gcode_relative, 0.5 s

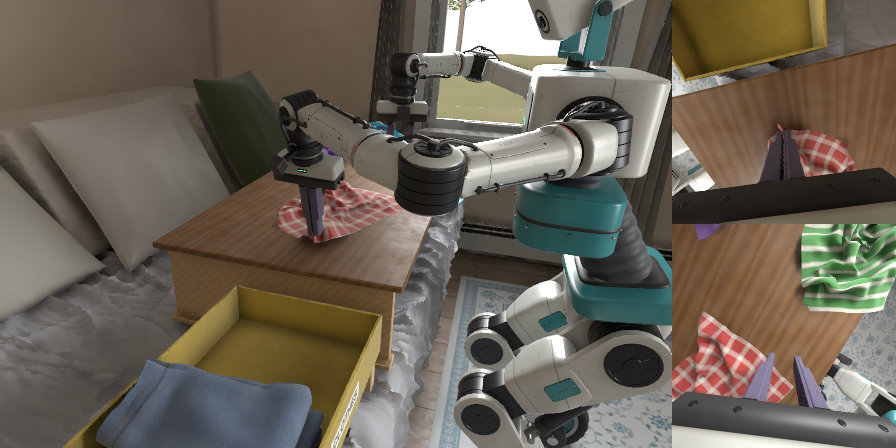R 448 -189 838, 0 0 -100, -94 -34 0, 34. L 525 230 798, 0 -26 -97, 100 -6 2, 2. Base. Camera 193 1060 1184, 30 -87 -39, -94 -33 2

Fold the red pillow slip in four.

T1 G91 G1 X-17.0 Y43.8 Z-15.6 A-0.2 B0.1 C-18.9 S37.0
T2 G91 G1 X0.0 Y0.0 Z0.0 A0.0 B0.0 C0.0 S4.1
